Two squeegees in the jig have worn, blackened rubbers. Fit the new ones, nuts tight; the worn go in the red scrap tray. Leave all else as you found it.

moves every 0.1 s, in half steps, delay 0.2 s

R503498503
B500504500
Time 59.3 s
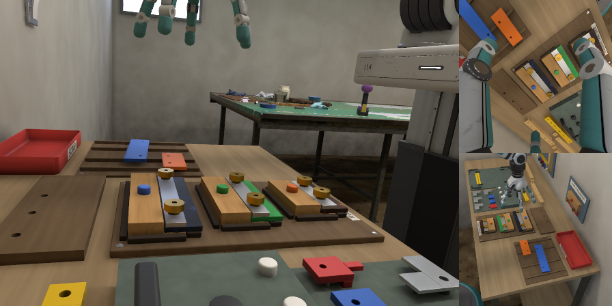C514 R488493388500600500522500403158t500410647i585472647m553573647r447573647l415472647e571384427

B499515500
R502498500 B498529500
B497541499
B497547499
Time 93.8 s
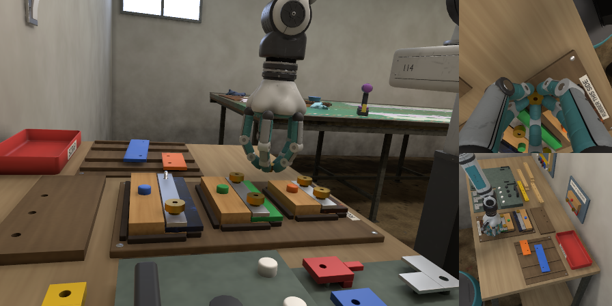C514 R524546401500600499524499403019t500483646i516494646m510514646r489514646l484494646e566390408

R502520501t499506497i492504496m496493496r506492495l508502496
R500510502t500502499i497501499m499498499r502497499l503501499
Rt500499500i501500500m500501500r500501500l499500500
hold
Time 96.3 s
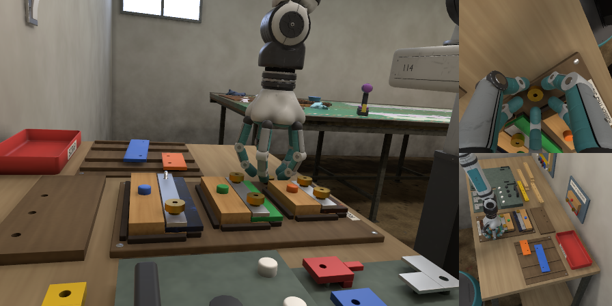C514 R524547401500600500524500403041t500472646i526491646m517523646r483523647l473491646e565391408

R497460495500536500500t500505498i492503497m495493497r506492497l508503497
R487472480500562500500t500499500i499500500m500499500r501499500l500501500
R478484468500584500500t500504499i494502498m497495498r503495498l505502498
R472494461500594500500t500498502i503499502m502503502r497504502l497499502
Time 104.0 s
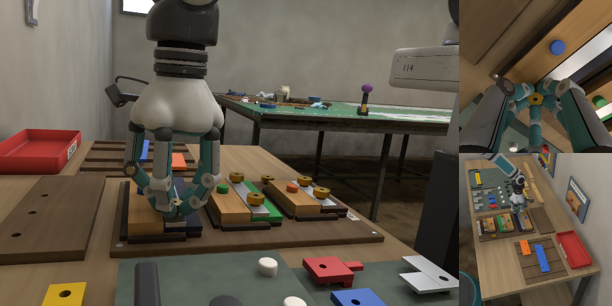C514 R488546348500600500597500524018t500483646i517494646m510513646r489514646l483495646e553413382

hold
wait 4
Rt500504498i493502497m496495497r505495497l508502496
R501496504500502500500t500501500i499500500m499499500r501499500l501500500
Rt500499500i501500500m500501500r500501500l499500500
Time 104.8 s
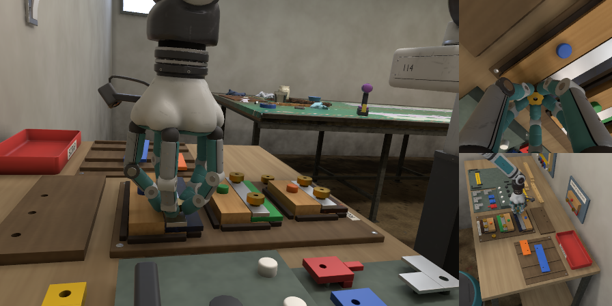C514 R488546348500600500596500526019t500483646i517494646m510514646r490514646l483494646e553412382

R500496502500510500500m500501500r500501500
R500498502500546500500t500499499i501500499m501501499r500501499l500500499
R502498501498584500500r500501499l500499499
R503498503499602502500t500496500i504499500m502503499r497503499l497498499
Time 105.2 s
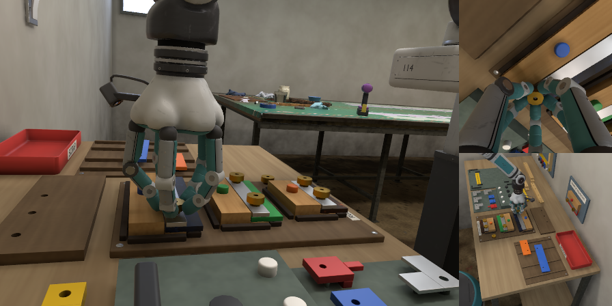C514 R488546348500600500599500511023t500481646i518494646m512515647r489516646l481494646e553413382

R503496503500606500500t500493501i506498501m504507500r496505500l494498500
R500496502500608500500t500493501i506498501r496505501
R500498500500608500500m502504501l496499501
R502500501500606500500
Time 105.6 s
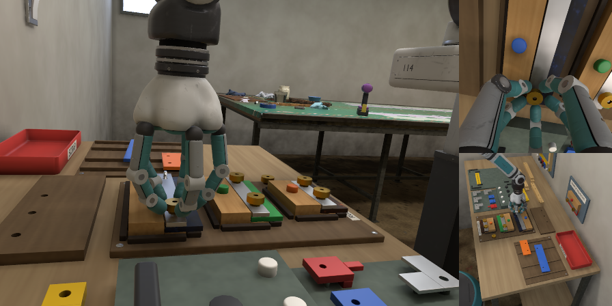C514 R488546349500600500578500438034t500475646i523492646m515520646r486520646l477492646e554412382

R502498501500606500500
R500498502500608500500
R500498502500608500500
R501498504500606500500
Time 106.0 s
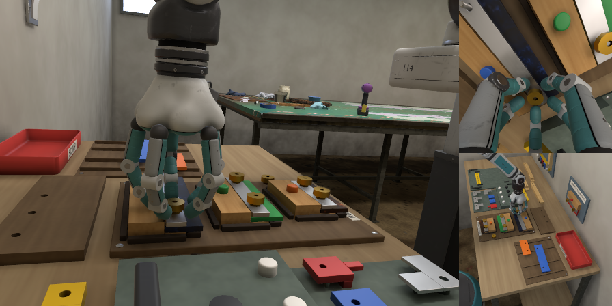C514 R488546348500600500510500401038t500473647i525492647m516522647r484522646l475492646e553412382

R503498503500606500500
R503498503500606500500
R502498501498606500500
R500498502498606500500
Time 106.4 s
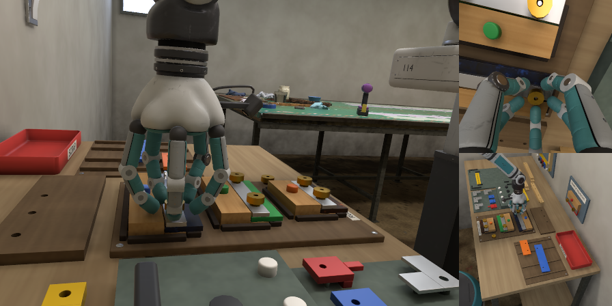C514 R488546349500600500436500423038t500473647i525492647m516522647r484522646l475492646e553412382

R500496502500608500500
R500498502500608500500
R502498501500606500500
R503498503500606500500
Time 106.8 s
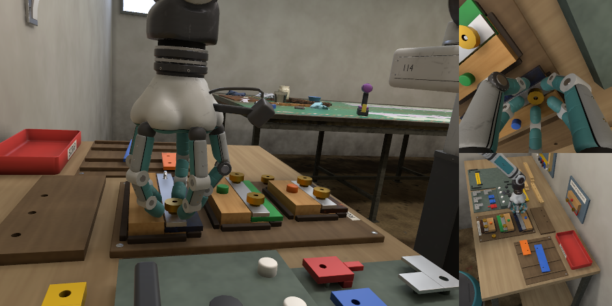C514 R488546348500600500402500482038t500473647i525492647m516522647r484522646l475492646e553412382

R500498502500606500500
R500498502500606500500t500502500i498501500m499498500r501499500l501500500
R502498501500608502500t500505500i495502500m497495500r503496500l505501500
R503498503500602502500t500509500i492503500m495493500r505493500l508503500
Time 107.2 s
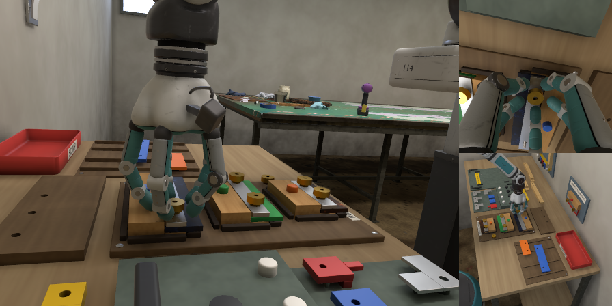C514 R488546348500600500418500558038t500473647i525492647m516522647r484522646l475492646e553412382

R503498503500566500500t500505500i495502500m497495500r506492500l505502500
Rt500505500i494502500m497495500r503496500l505502500
R500498502t500501499i498501499m499499499r500499499l501500499
R500498502498492500500t500505497i492503495m495494496r504495496l507502496
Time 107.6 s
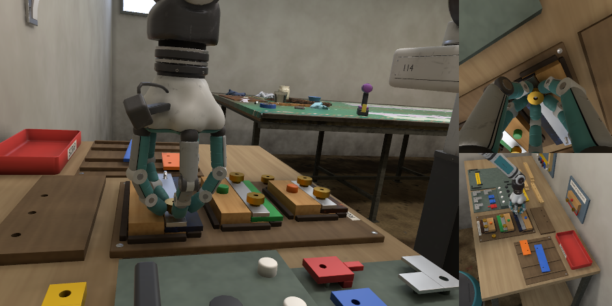C514 R488546349500600501465500594023t500480647i519494647m512515647r489515647l482494647e553412382

R500498502498458500500t500510494i486505491m492489492r508489492l513504492
R500496502500418500500t500510495i485505491m492488492r510488491l514505492
R502496501500398500500t500510495i485504492m492488492r510488491l514505492
R502496501500394500500t500511494i484505491m492487491r511487490l516506491
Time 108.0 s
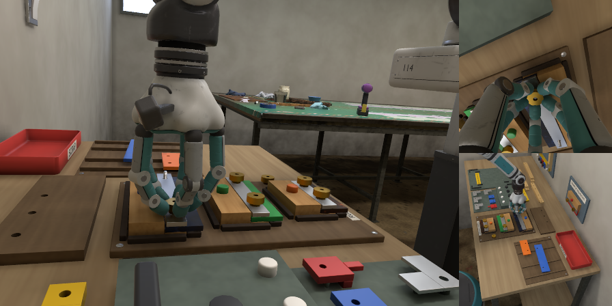C514 R488546349500600500438500578019t500482645i517495646m509514645r489514646l483495645e553413382

R500496502500392500500
R500496502500392500500r511487491l515505491
R503496503500394500500
R503496503500394500500
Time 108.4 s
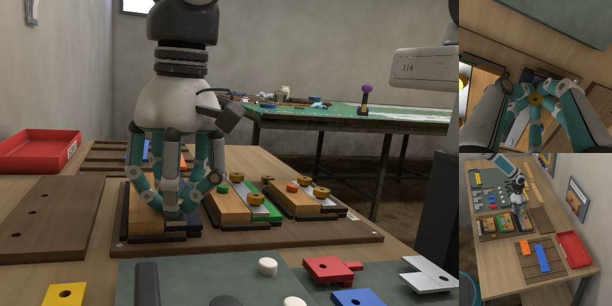C514 R488546348500600500401500510019t500483645i516494646m510514645r489514645l484495645e553413382

R500496502500392500500
R500496502500392500500
R500496502500394500500
R500496502500394500500
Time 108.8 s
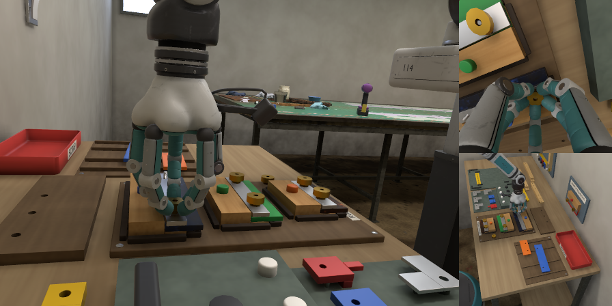C514 R488546348500600500417500444019t500483645i516494646m510514645r489514645l484495645e553412382

R502496501500392500500
R503496503500392500500
R503496503500394500500
R500496502500394500500
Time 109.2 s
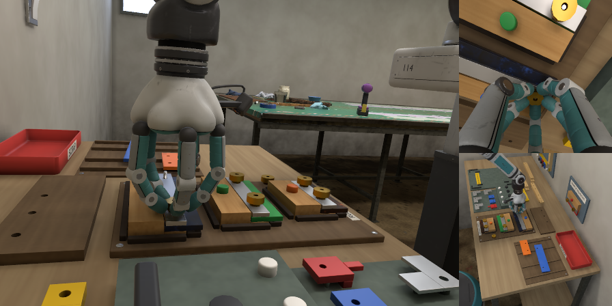C514 R488546349500600500492500400019t500483645i516494646m510514645r489514645l484495645e554412382

R500496502500392500500i485507491
R500496502500392500500
R502498501500394500500
R502498501500394500500
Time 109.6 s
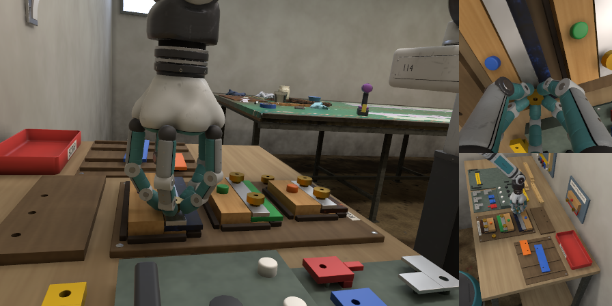C514 R488546349500600500558500419019t500483645i517494646m510514645r489514645l484495645e553412382

R503496503500394500500
R501496504500392500500
R500496502500396500500
R500496502500430500500
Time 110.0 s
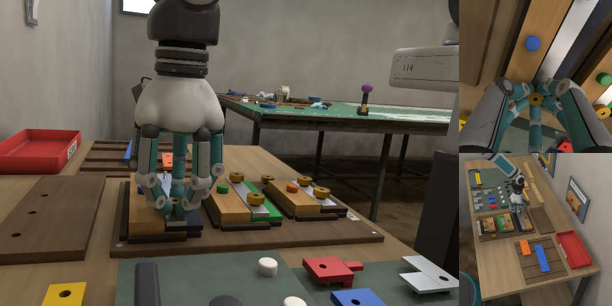C514 R488546349500600500600500495019t500483645i517495646m510514645r489514645l484495645e553412382

R502496501500470500500
hold
hold
Rt500509495i487506492m493489493r510489492l513505492
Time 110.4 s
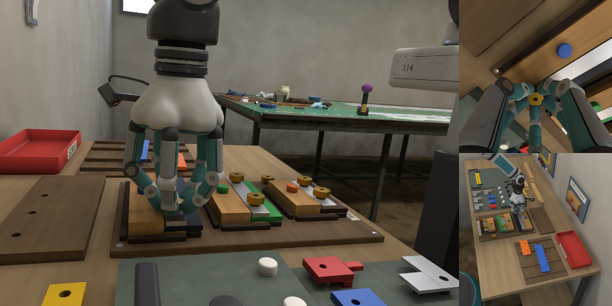C514 R488546348500600500596500527019t500483645i517495646m510514645r489514645l484495645e553412382

R500496502498502500500t500504498i494502497m497495497r504495497l506502497
R500496502500504500500t500499500i501500500m500501500r499500500l500499500
R501496504500510500500l499500500
R503498503500546500500t500499500m500501500r500501500l499500500
R503498503500584500500i500500499m500500499r500501499
